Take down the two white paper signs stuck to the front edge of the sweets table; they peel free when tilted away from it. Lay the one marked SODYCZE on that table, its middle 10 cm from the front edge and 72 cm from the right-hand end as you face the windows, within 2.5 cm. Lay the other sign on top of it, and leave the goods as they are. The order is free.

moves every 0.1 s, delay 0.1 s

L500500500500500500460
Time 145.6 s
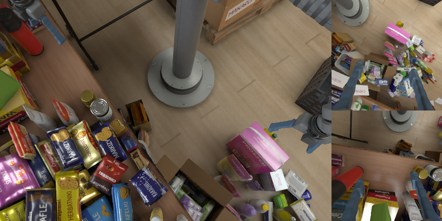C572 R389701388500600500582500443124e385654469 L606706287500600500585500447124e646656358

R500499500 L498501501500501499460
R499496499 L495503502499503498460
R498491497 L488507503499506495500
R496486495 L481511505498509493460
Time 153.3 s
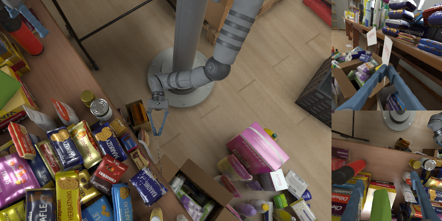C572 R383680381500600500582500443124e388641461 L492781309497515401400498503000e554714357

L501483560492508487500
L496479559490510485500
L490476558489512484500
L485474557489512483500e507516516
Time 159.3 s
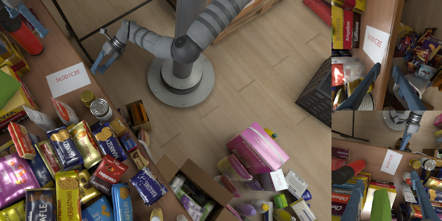C572 R383680381500600500582500443124e388641461 L423764377434560455545580540033e523688357

L549511468505484516500
L547508463505484516500
L546506460505483516500
L545505458505483516500
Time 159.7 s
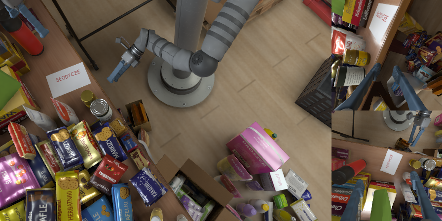C572 R383680381500600500582500443124e388641461 L440768366433550445520583552033e541698350

L544505457505484516500
L542504455505484516500
L541503454505484516500
L540503453505483516500e540509496
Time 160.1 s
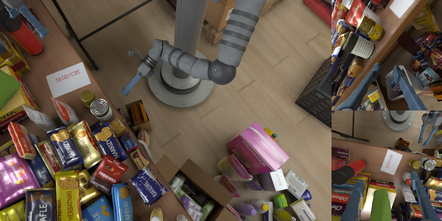C572 R383680381500600500582500443124e388641461 L456769350436542435492580559033e558704347

L540503452505483516500e537507497
L539502451504483516500
L538502451505484515500
L537501451505484515500
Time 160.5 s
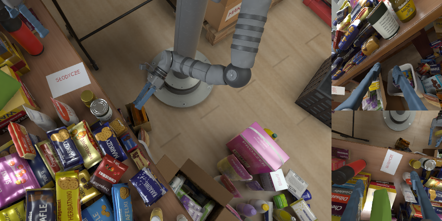C572 R383680381500600500582500443124e388641461 L470770333443534425465572560033e571706346

L537502450505484516500
L536502449505484516500e525501500
L535502449505484516500e521500500
L534501448505483516500e518499500
